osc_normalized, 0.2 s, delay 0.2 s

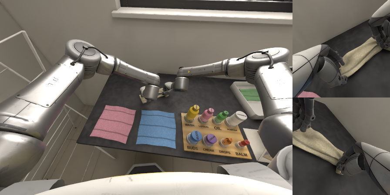R 663 -202 30, 0 0 -100, 96 26 0, 0, tips 19 53 131, 24 60 136, 6 62 136, -11 55 132. L 616 -43 59, 5 1 -100, -97 -25 -6, 34, tips 15 -26 134, 25 -75 135, 6 -76 135, -11 -76 131. Base. Head -4 52. Camera 132 -7 693, 61 -4 -79, -7 -100 0

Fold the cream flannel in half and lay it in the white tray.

[0.000, 0.000, 0.000, 0.000, 0.000, 0.000, 1.00, 0.000, 0.000, 0.000, 0.000, 0.000, 0.000, 0.000, 0.000, 0.000, 0.000, 0.000, 0.000, -0.007, -0.008, -0.007, 0.000, 0.000, 0.000, 0.35, 0.000, 0.000, 0.000, 0.000, 0.000, 0.000, 0.000, 0.000, 0.000, 0.000, 0.000, 0.000, 0.000, 0.000, 0.000, 0.000, 0.000]
